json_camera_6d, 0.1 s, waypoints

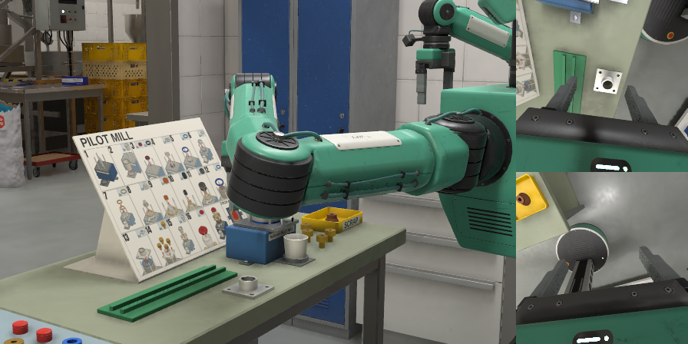R 440 -184 1856, 1 99 17, 69 -13 71, 110. L -9 64 1369, 0 98 18, 83 10 -55, 74. Camera 440, 0 -99 -17
{"right": {"position": [0.440, -0.184, 1.856], "rotation": [-0.724, -0.111, 0.681, 0.690, -0.129, 0.712], "gripper": 0.110}, "left": {"position": [-0.009, 0.064, 1.369], "rotation": [0.555, -0.146, 0.819, 0.832, 0.097, -0.547], "gripper": 0.074}}

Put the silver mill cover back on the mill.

{"right": {"position": [0.440, -0.184, 1.856], "rotation": [-0.724, -0.118, 0.680, 0.690, -0.124, 0.713], "gripper": 0.110}, "left": {"position": [-0.015, 0.104, 1.336], "rotation": [0.546, -0.145, 0.825, 0.838, 0.090, -0.538], "gripper": 0.074}}
